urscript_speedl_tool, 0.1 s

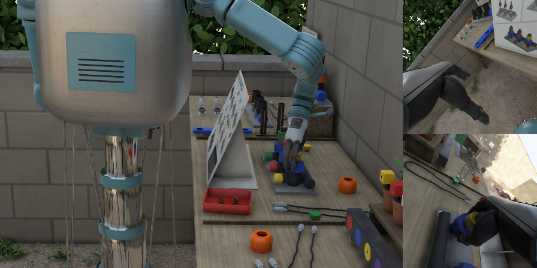R 296 591 1568, 0 100 -1, -45 -1 -89, 50, tips 15 15 125, 22 81 125, 4 79 126. L -152 576 1810, 0 100 0, -13 0 -99, 96, tips 15 12 123, 21 -106 124, 4 -106 125. Base. Camera 670, 1 31 95, 100 -2 0

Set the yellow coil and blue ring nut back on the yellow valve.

speedl(in_tool([0.001, -0.001, 0.006, 0.08, -0.03, 1.92]), a=5) # right
rq_move(157) # right
set_thumb([-0.011, -0.162, 0.030]) # right
set_index([0.001, 0.110, 0.010]) # right
set_middle([0.001, 0.050, 0.010]) # right
speedl(in_tool([0.000, 0.000, 0.000, 0.00, 0.00, 0.00]), a=5) # left
rq_move(0) # left
set_thumb([0.000, 0.000, 0.000]) # left
set_index([0.000, 0.000, 0.000]) # left
set_middle([0.000, 0.000, 0.000]) # left
set_base([0.000, 0.000, 0.00])
